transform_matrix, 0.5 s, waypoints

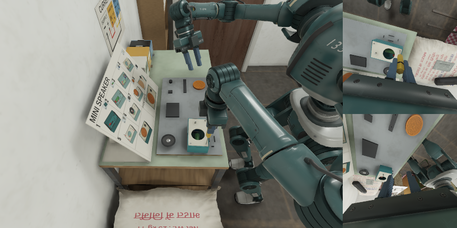R 457 -133 1022, -31 39 -87, -77 -64 -1, 37. L 417 159 995, 0 0 -100, -3 100 0, 16. Base. Camera 517 496 1489, 5 -62 -78, -100 -4 -3
right matrix: 0.557 -0.770 -0.310 0.457 -0.667 -0.638 0.386 -0.133 -0.495 -0.008 -0.869 1.022; gripper: 0.037
left matrix: -1.000 -0.026 0.003 0.417 -0.026 1.000 -0.001 0.159 -0.003 -0.001 -1.000 0.995; gripper: 0.016
base: 0.000 0.000 0.000

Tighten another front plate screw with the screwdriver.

right matrix: 0.556 -0.771 -0.311 0.457 -0.667 -0.637 0.386 -0.133 -0.496 -0.007 -0.869 1.021
left matrix: -0.955 0.296 0.004 0.417 0.296 0.955 -0.001 0.159 -0.004 0.000 -1.000 0.990; gripper: 0.000
